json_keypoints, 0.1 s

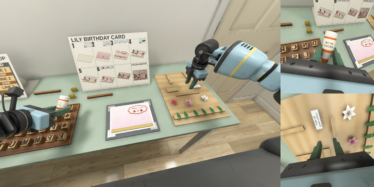R 578 -372 54, -1 0 -100, -100 0 1, 36. L 487 261 109, 67 -32 -66, -43 -90 0, 33. Base. Head -10 49. Camera 199 -14 478, 64 -12 -76, -18 -98 0
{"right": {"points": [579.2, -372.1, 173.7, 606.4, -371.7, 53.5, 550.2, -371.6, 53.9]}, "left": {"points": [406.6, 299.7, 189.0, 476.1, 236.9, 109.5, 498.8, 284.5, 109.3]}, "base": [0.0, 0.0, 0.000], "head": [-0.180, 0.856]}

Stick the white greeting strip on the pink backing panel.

{"right": {"points": [591.9, -423.1, 168.1, 618.7, -422.8, 48.0, 564.0, -422.7, 48.3]}, "left": {"points": [406.8, 299.7, 189.1, 478.4, 241.1, 109.6, 497.0, 280.2, 109.4]}, "base": [0.1, -0.1, 0.000], "head": [-0.178, 0.857]}
